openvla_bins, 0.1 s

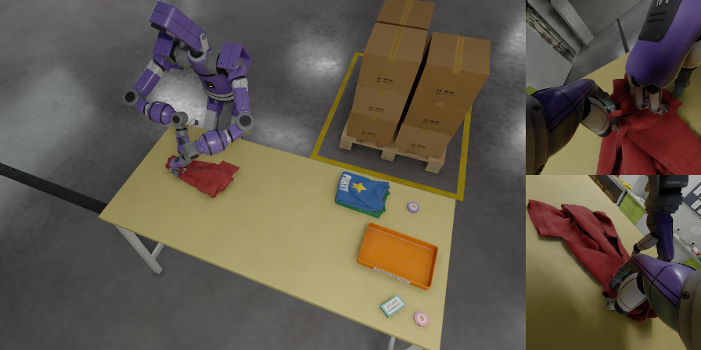R -402 -96 1859, 5 60 80, 7 80 -60, 22, tips 16 31 123, 21 67 125, 4 68 125, -12 66 122. L -429 -18 1787, 6 59 80, 99 5 -11, 6, tips 16 -41 120, 21 -60 123, 4 -64 124, -12 -64 122. Base. Camera 1432, -5 -59 -80

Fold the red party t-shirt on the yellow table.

128 129 127 128 128 128 52 128 128 128 128 126 128 128 127 128 128 128 128 128 128 128 128 128 128 0 128 128 128 128 129 128 128 129 128 128 129 128 128 128 128
